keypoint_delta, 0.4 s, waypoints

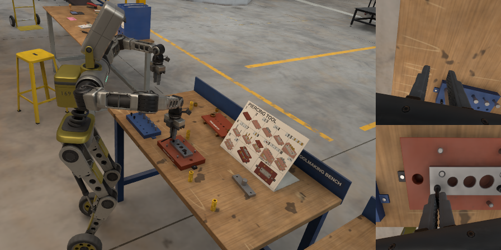R 18 950 1449, 0 100 0, 72 0 -69, 5. L -111 841 1898, 0 100 0, 57 0 -82, 30. Base. Camera 1032, 5 51 86, 99 -10 0

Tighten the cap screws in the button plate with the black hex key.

R499503502507500499490500499 L500500500500501499501501500 B500500500
